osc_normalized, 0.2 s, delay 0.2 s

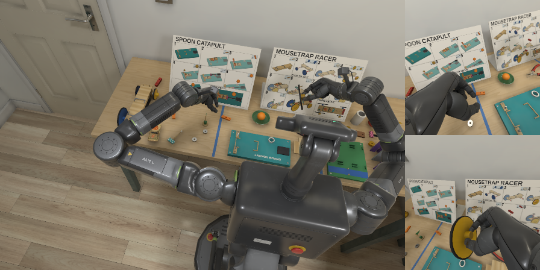R 484 -77 279, -10 67 -74, 99 1 -12, 7, tips 16 31 124, 16 61 126, 6 45 63, -10 43 56, -22 42 51. L 428 264 188, 0 -47 -88, -100 0 0, 5, tips 15 -33 124, 15 -61 125, 6 -44 74, -10 -40 66, -21 -39 60. Base. Camera -273 202 1023, 55 9 -83, 19 -98 2

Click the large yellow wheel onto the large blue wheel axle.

[-0.077, 0.256, -0.084, 0.141, -0.018, -0.024, 1.00, 0.000, 0.000, 0.000, 0.000, 0.000, 0.000, 0.000, 0.000, 0.000, 0.000, 0.000, 0.000, 0.000, 0.000, 0.000, -0.001, 0.002, 0.000, 0.000, 0.000, 0.000, 0.90, 0.000, 0.000, 0.000, 0.000, 0.000, 0.000, 0.000, 0.000, 0.000, 0.000, 0.000, 0.000, 0.000, 0.000, 0.000, 0.000, 0.000, 0.000]
